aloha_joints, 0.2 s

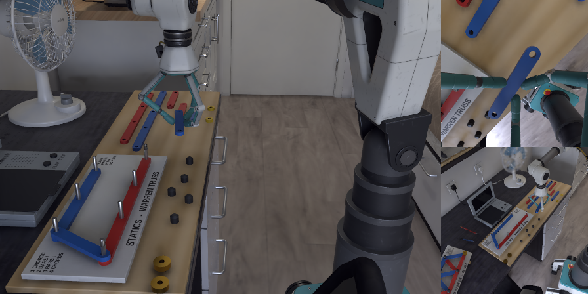R joints 115 61 -118 125 -90 76 67, 399 -209 64, 0 0 -100, -100 9 0, 22, tips 0 -19 167, 13 10 166, -13 10 166. Torso joints 257. Base. Camera 495 777 513, -16 -88 -44, -98 19 0
[2.009, 1.058, -2.053, 2.175, -1.563, 1.318, 1.165, 0.12, 0.000, -0.019, 0.167, 0.013, 0.010, 0.166, -0.013, 0.010, 0.166, 0.257, 0.000, 0.000, 0.000]

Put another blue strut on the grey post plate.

[1.990, 0.876, -2.010, 2.052, -1.498, 1.302, 1.010, 0.04, 0.000, -0.014, 0.165, 0.011, 0.006, 0.165, -0.011, 0.006, 0.164, 0.257, 0.000, 0.000, 0.000]
